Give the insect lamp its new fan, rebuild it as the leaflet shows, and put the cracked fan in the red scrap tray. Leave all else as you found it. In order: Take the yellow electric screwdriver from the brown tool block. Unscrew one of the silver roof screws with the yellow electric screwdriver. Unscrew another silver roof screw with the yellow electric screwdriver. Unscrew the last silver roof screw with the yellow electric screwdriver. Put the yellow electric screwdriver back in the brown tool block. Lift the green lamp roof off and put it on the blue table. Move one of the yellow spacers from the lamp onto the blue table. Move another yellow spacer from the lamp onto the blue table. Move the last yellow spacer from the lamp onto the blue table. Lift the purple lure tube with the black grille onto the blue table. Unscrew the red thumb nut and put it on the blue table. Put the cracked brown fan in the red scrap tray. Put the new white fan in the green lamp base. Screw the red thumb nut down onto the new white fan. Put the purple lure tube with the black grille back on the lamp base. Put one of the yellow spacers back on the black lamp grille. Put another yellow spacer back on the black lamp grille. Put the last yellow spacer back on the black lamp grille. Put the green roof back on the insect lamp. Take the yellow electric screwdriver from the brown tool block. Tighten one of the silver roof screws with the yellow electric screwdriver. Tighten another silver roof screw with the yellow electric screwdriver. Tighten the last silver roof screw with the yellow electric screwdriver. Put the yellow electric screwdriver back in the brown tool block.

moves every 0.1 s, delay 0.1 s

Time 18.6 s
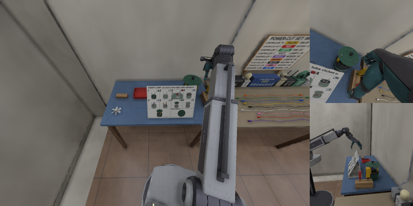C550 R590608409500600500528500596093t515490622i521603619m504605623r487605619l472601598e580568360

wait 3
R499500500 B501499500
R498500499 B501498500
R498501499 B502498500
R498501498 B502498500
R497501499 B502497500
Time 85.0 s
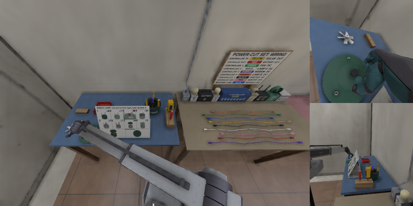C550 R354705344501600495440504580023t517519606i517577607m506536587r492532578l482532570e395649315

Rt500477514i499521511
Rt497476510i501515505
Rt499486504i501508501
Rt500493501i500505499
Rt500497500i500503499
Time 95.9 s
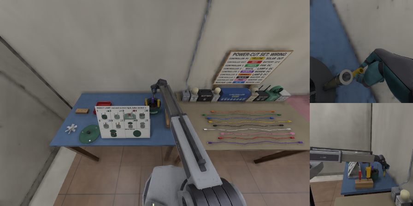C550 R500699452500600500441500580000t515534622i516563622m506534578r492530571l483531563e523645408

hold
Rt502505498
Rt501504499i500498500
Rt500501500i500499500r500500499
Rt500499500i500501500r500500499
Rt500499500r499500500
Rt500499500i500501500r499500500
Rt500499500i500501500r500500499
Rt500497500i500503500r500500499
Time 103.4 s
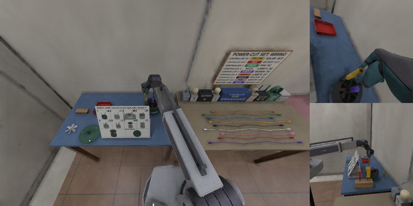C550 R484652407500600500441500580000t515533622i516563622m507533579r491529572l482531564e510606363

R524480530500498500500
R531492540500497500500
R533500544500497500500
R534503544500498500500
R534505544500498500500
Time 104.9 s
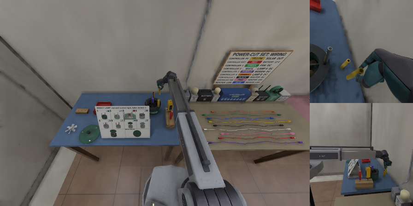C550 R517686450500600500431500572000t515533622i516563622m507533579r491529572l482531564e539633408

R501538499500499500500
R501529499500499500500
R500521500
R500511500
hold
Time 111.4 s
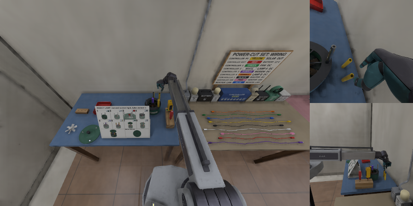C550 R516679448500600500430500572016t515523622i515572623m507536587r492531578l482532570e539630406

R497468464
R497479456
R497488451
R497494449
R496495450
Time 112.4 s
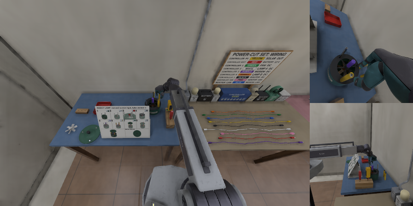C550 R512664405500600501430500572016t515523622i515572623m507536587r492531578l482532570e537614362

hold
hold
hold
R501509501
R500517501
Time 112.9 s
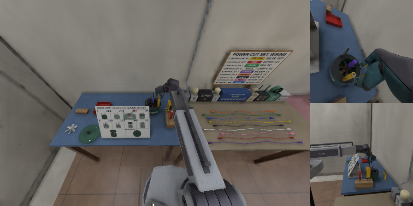C550 R512665404500600500430500572016t515523622i515572623m507536587r492531578l482532570e537615362

R500521500
R501522500
R501520500
R501516500
R500509500
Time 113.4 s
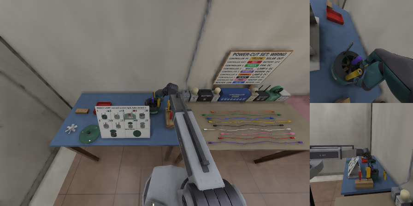C550 R512675404500600500430500572016t515523622i515572623m507536587r492531578l482532570e537623362

hold
hold
R501500500t500502500i500494499
Rt500505500i500491499
Rt500505500i500494499
Rt500505500i500498500
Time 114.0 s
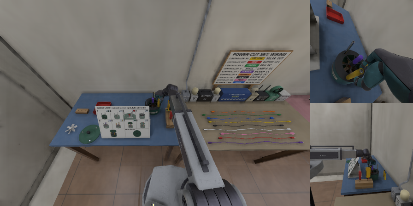C550 R512676404500600500430500572011t515525622i515566623m507536587r492531578l482532570e537625362

Rt500504500
Rt500504500
Rt500505500i500497500
Rt500505500i501496499
Rt500500499i501495499
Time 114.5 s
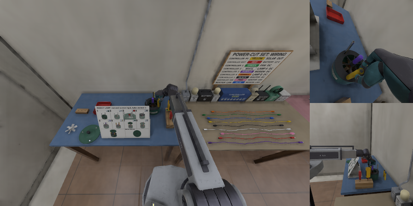C550 R512676404500600500430500572003t515532622i515564622m507536587r492531578l482532570e537625362

Rt500504498m500500499r500500499
Rt500505498m500499497r500499496l501500497
Rm500498496l501499496
Rm500498496r500499496
Rt501505499m500499496r500499496l501500497
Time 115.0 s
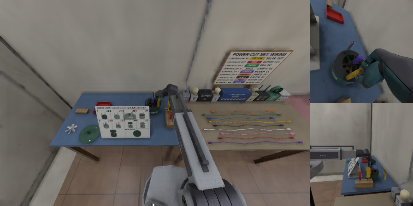C550 R512676404500600500430500572001t515533622i516563622m507534584r492530575l482531567e537625362

Rr500499496l501500498
R501498500m500500497
R501490500
R501479500
R500469500
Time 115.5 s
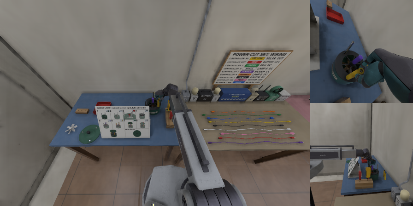C550 R512673404500600500430500572000t516533622i516563622m507534579r492529571l483531564e537621362

R500464500
R501461501
R502461502
R503463507
R506468515
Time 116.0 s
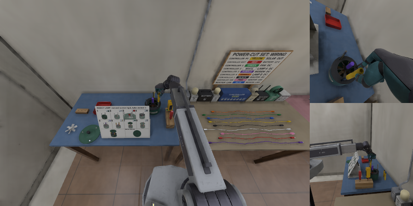C550 R512655404500600500430500572000t516533622i516563622m507534579r492529571l483531564e537607362

R512482529500501500500
R517496542500502500500
R519505548
R519510549500501500500
R519512548500502500500
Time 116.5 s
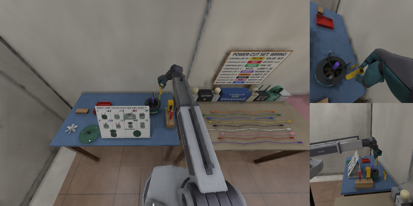C550 R520648424500600499431500573000t516533622i516563622m507534579r492529571l483531564e543601384

R519513548
R518518546501502500500
R517525542
R515534535501501500500
R511542527501501500500
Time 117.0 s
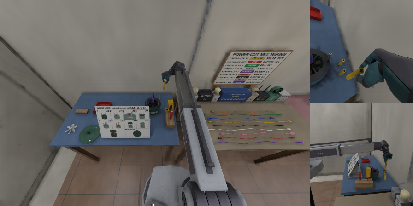C550 R528656446500600499433501575000t516533622i516563622m507534579r492529571l483531564e549607403

R506549516501502500500
R503552507
R502553501
R501552500501501500500
R500544499
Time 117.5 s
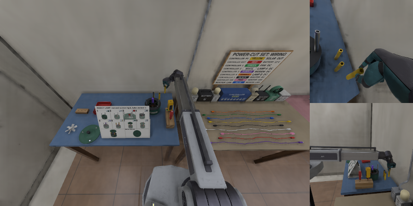C550 R532681454500600499435500576000t516533622i516563622m507534579r492529571l483531564e552629411

R500535499
R501526500
R501520500
R500511500
R500504499
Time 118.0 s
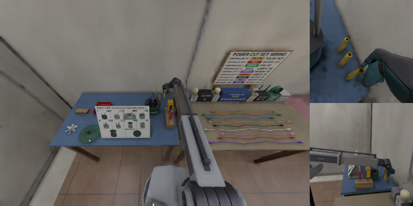C550 R532699454500600500435500576000t516533622i516563622m507534579r492529571l483531564e552645410

hold
hold
Rt500502499
Rt500501500i500499500
Rt500499500i500501500r500500499
Rr500500499
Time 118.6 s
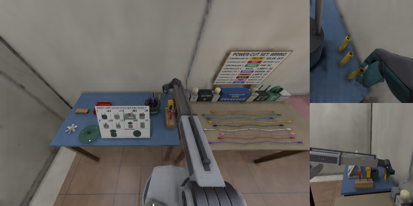C550 R532700454500600500435500576001t516533622i516564622m507534579r492529571l483531564e552646410

Rt500499500i500501500r499500500
Rt500499500i500501500r499500500
Rt500497500i500503500r500500499
Rt500493500i500507500m500501502r500500502l500500502
Rt500492500i499507501m500501504r500501503l500500504
Rm500501505
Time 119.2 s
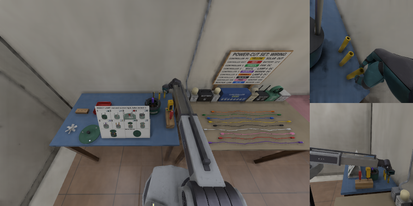C550 R532700454500600500435500576012t515526622i516570623m507535581r492530574l482531566e552646410

Rm500501505r500501503l500501503
Rr500501503l500501502
Rl500501502
Rm499501501l500501502
hold
R501498500
R501489500
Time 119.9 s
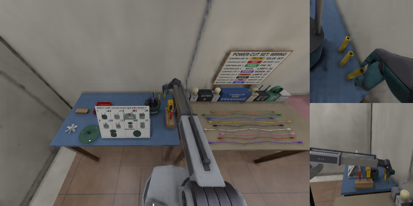C550 R532700454500600500435500576016t515523622i515572623m506536586r492531578l482532570e552646410

R500477500
R500464500
R500455499
R497450495
R492450490
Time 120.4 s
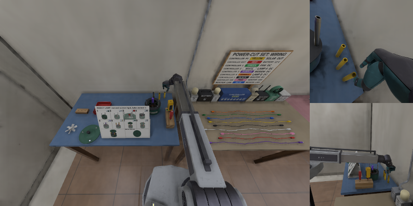C550 R531685454500600500436500576016t515523622i515572623m506536586r492531578l482532570e551633410

R484457480t500499500i500501500
R476467470
R470481463
R467492459
R466498458
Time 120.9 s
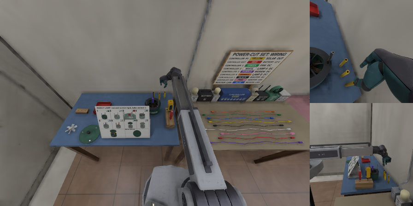C550 R521665441500600500436500576017t515523622i515573623m506536586r492531578l482532570e543616397

R466500458
R467501459
R469502461499500500500
R475503469
R483504479
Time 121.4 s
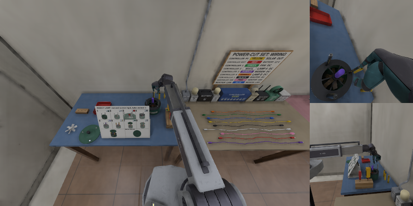C550 R503665419500600500436500577017t515522622i515573623m506536586r492531578l482532570e527615375

R492503490
hold
hold
hold
R501511501
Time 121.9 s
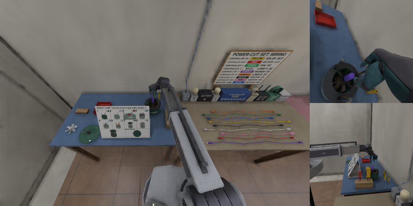C550 R498666413500600500436500577017t515522622i515573623m506536586r492531578l482532570e524616370

R502521501
R502527500
R501527500
R500524500
R500518500
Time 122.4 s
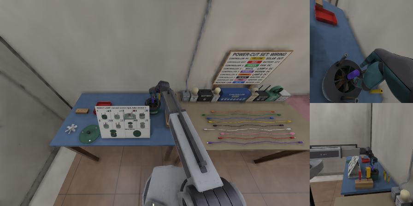C550 R499676414500600500436500577017t515522622i515573623m506536586r492531578l482532570e524625370

R501511500
hold
hold
Rt500502500i500493499
Rt500505500i501490499
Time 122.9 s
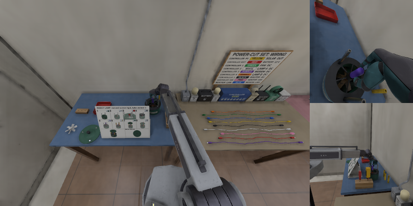C550 R499681414500600500436500577016t515523622i515571623m506536586r492531578l482532570e524629371

Ri501493499
Rt500504500i500498500
Rt500504500
Rt500504500
Rt499504500i500497500
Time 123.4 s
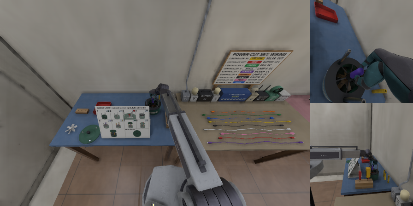C550 R499681414500600500436500577007t515529622i515565623m506536586r492531578l482532570e524629371

Rt500502500i501496499
Ri500499500
Rt501506498i501495499m501499499r500500499l501500500
Rt501510496i501490498m501498496r500499496l501499497
Rt501511497i502489498l502499496
Rm500498496r500499496
Rm500498496r500499496l502500496
Ri501491498m500498496r500499496l501499496
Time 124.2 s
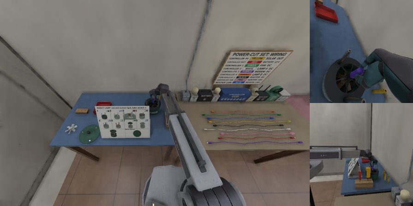C550 R499681414500600500436500577002t516531622i516562622m507534581r492530574l483531565e524629371

R501499500t501511496m500499496r500499496l501499496
R501490500m500499496r500499496l500499496
R501479500m500499496r500499496
R500471500m500499496r500499496l500500497
R500468500m500499496r500499496
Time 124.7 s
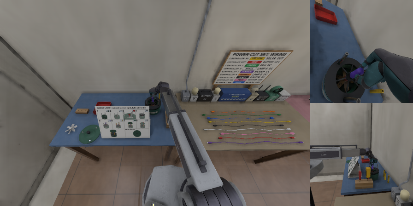C550 R499675414500600500436500577002t516531622i516562622m507532575r492529568l483530559e524625370

R501466500
R501465500m500500497r500500497l501501499
R501466500
R499467501
R490468508m500501499r499501498
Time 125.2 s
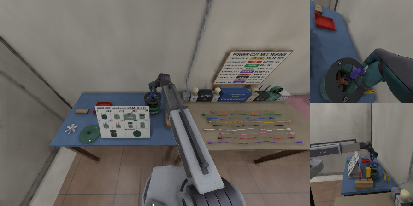C550 R498657414500600500436500577001t516531622i516562622m507532571r492528565l483531557e524610370

R479471516500499500500
R468480524500497500500
R460489528500495501500
R457497531500495501500
R456501531501496500500
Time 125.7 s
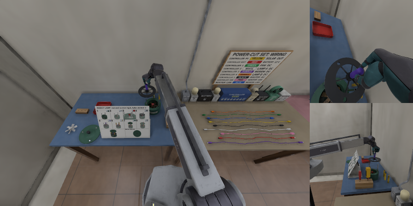C550 R483646424500600499432500573002t516531622i516562622m507532570r492529564l483531556e513599381

R458509530501496500500
R461518528501495501500
R469531523500495501500
R477543516500496501500
R488551509501497501500
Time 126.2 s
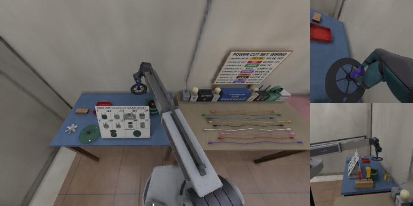C550 R462658440500600499426501567002t516531622i516562622m507532570r492529564l483531556e493609401

R496554503501497501500
R500555500501497500500
R502555500501497500500
R501552499
R501548499500498500500
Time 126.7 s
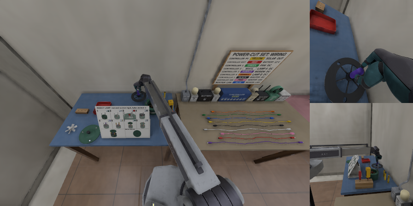C550 R461687441500600500422500563002t516531622i516562622m507532570r492529564l483531556e492635402

R501539500500498500500
R502529500
R501521500
R501517500
R501510500
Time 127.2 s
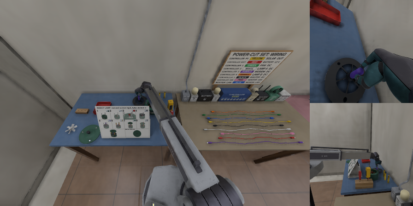C550 R461702440500600500421500562002t516531622i516562622m507532570r492529564l483531556e493647403

Rt501508498i500494499
Rt500503500i500498500r500500499l500500501
Rt500499500i500501500r500500501l500500501
R501501500r499500500l501500500
Rt500499500i500501500r500500499l501500500
Rt500499500r500500499
Rt500497500i500503501
Rt500494500i499508501m500500504r500500503l500499504
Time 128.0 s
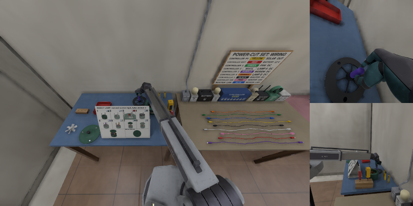C550 R461703441500600500421500562005t515529622i516565623m507533570r492529565l483531556e493649403

Rt500493500i499509500m500500507r500501506l499500508
Rt500496500m500502511l500500506
Rt500498500i500502500m500502507l499502506
Rm500501504r499501503l500501506
Rm500501503r499501503l500501506
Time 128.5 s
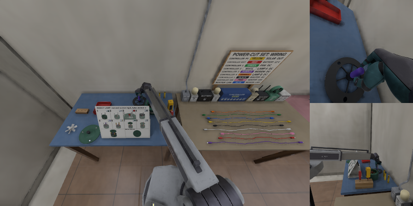C550 R461703441500600500421500562017t515522622i515573623m507534581r492530571l482531564e493649403

Rr500501503
Rm499501503r500501503
Rm499501503r500501503l500501502
Rm500501503l500501502
Rm500501502
hold
R501498500
R501489500
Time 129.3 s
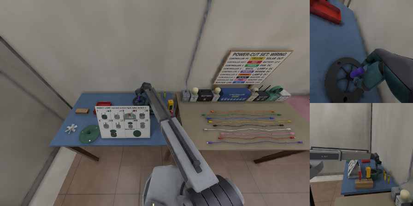C550 R461703441500600500421500562018t515522622i515573623m506536586r491532578l481532570e493649403

R501477500
R500464500500502500500
R501456499500505499500
R502450498501507498500
R506449496501507498500
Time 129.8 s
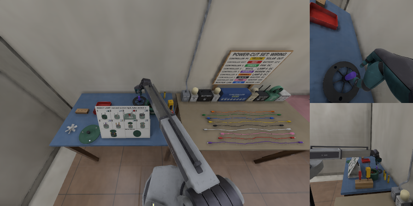C550 R461687440501600500424500565018t515522622i515573623m506536587r491532578l481532570e492631401

R514452490500509498500t500499500i500501500
R524459484500511498500
R533471477501512497500
R540483472501512497500
R544493469501511497500
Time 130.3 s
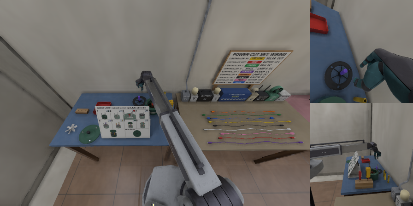C550 R470666434505600501436502577019t515521622i515574623m506536587r491532578l481532570e496616390

R545499469501511497500
R544503470501512497500
R541504472500512497500
R532506478500508497500
R522507485
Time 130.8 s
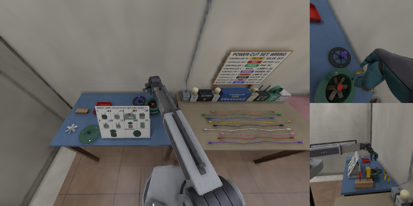C550 R493665417509600502455503589019t515521622i515574623m506536587r491532578l481532570e511614370

R511506493
R504503498499500500500
hold
hold
R500508501498502495500
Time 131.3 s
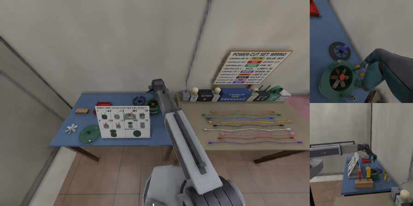C550 R498667413511599501457503590019t515521622i515574623m506536587r491532578l481532570e515616365

R500517501497504490500
R499528501497507492500
R500537500499509497500
R501541500500510500500
R501541500500510500500
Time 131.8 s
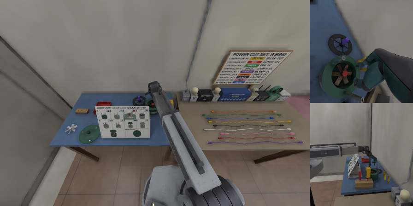C550 R498680414520598496468511594019t515521622i515574623m506536587r491532578l481532570e508628367

R500541500500510500500
R500539501501511500500
R501530501501511500500
R501520500500510500500
R501510500
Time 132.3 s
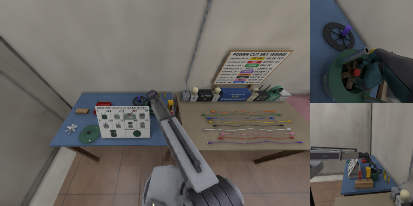C550 R498699414518598492488510599019t515521622i515574623m506536587r491532578l481532570e504643368

R501503500
hold
hold
Rt500502500i500495500
Rt500505500i500492500
Rt500505500i500492499
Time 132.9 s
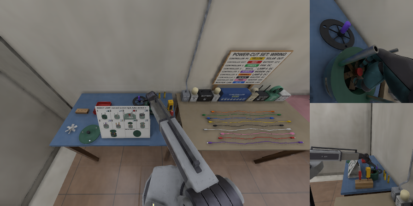C550 R498701414518598491490511599018t515521622i515573623m506536587r491532578l481532570e504643368

Rt500505500i500493499
Rt500504500
Rt500504500i500503500
Rt500505500
Rt500503499i500499500
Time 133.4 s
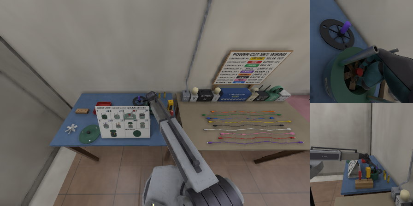C550 R498701414518598491490511599008t515528622i515566623m506536587r491532578l481532570e504643368

Rt501510497i501490499m500499497r500499497l501499498
Rt501516494i502483497m500498496r500499496l502499496
R500500500500497500500t502517494i503483496m500498496r500499496
R500501499500479500500t502520493i503482495m500498496r500499496l502500496
R500501499500459500500m500498496r500499496l502500496
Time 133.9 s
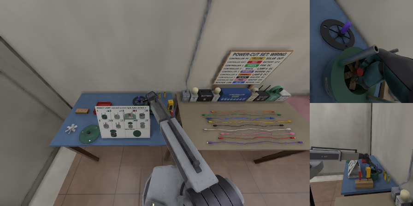C550 R498701414518598492489511599005t515530622i516564623m506534583r492531575l483531567e504643368

R501500498499450500500m501499496r500499496l501499496
R501500498499448501500t501519493m501499496r500499496l501499496
R501500499499447501500m500499496r500499496l500499496
R502500499499447501500m500499496r500499496
R502500499499447501500m500499496r500499496l500500498
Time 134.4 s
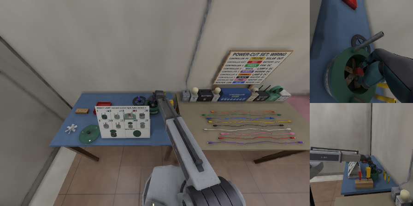C550 R498701413518598511413511547003t516531622i515565622m507532576r492529569l483530560e521643376

R502500499499447501500m500499496r500500496l500501498
R502500499499447501500
R502500500498448500500m500500497r500500497
R502500500498448500500
R502500500499447500500
